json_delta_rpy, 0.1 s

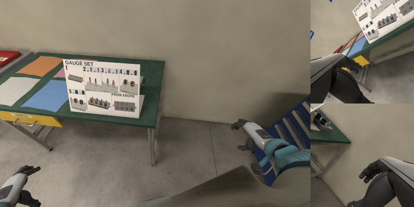R 224 -423 1005, 29 -8 -95, 91 -29 30, 60, tips 15 9 124, 22 84 126, 4 84 125. L 331 332 952, 20 2 -98, -97 -10 -20, 96, tips 15 12 123, 21 -106 124, 4 -106 125. Base. Head -20 49. Camera 104 -27 1492, 62 -23 -75, -35 -94 0

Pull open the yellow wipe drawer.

{"right": {"grip": 0.63}, "base": {"forward": 5.7, "left": 28.8, "turn_left": -1.6}}
